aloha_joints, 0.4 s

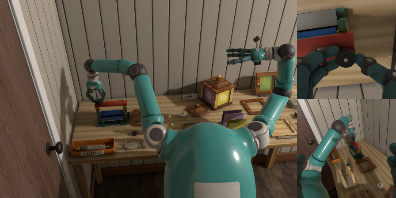R joints 118 66 12 113 118 -85 125, 311 -123 1294, 22 96 -19, 96 -25 -16, 126, tips 0 -75 146, 12 74 147, -12 74 147. L joints 161 42 120 71 -137 -80 -162, 495 565 940, 1 0 -100, 11 99 0, 21, tips 0 20 145, 12 -19 146, -12 -17 146. Torso joints 299. Base. Camera -822 247 1878, 81 1 -58, -1 -100 -3
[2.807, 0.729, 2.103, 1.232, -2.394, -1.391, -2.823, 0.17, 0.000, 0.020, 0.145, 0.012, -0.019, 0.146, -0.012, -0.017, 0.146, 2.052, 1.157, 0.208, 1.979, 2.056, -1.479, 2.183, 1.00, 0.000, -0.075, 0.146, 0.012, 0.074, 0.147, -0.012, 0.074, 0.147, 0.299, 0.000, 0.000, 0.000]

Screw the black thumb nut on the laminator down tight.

[2.668, 0.664, 1.935, 1.237, -2.181, -1.513, -2.341, 0.23, 0.000, 0.024, 0.145, 0.012, -0.023, 0.146, -0.012, -0.021, 0.146, 2.050, 1.156, 0.208, 1.980, 2.056, -1.479, 2.183, 1.00, 0.000, -0.075, 0.146, 0.012, 0.074, 0.147, -0.012, 0.074, 0.147, 0.300, 0.000, 0.000, 0.000]
